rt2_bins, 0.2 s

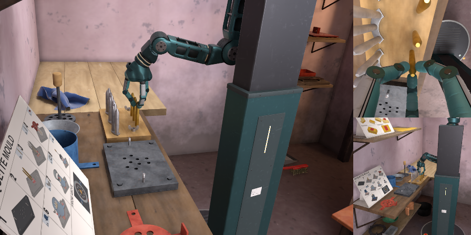R 185 324 113, 0 0 -100, -50 -87 0, 13, tips 0 -14 153, 13 8 152, -13 8 152. Base. Camera -863 740 539, 80 -45 -39, -46 -89 8

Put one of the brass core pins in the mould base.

0 127 128 127 128 128 128 255 128 129 128 126 127 128 130 127 128 128 128 128
